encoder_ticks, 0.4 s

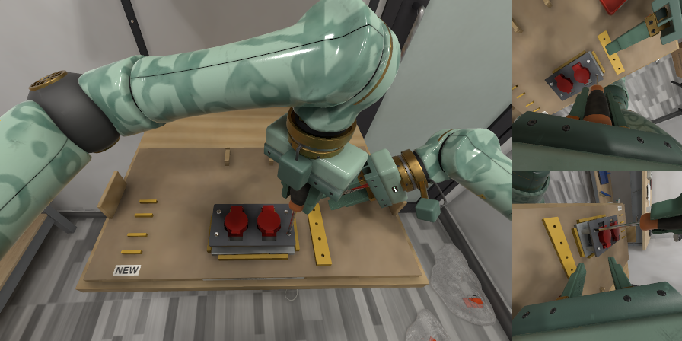R joints 34 55 -33 118 126 -78 59, 401 -145 120, -1 82 -57, -2 57 82, 42. L joints 93 -1 -75 103 139 -136 -69, 349 -66 200, 1 1 -100, -68 -73 -2, 30. Torso joints 318. Base. Head 0 50. Camera 151 0 499, 64 0 -77, 0 -100 0
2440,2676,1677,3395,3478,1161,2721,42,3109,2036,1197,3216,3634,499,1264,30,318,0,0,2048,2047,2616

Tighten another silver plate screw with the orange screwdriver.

2440,2676,1677,3394,3479,1161,2721,42,3095,2036,1202,3217,3629,493,909,0,317,0,0,2048,2047,2616
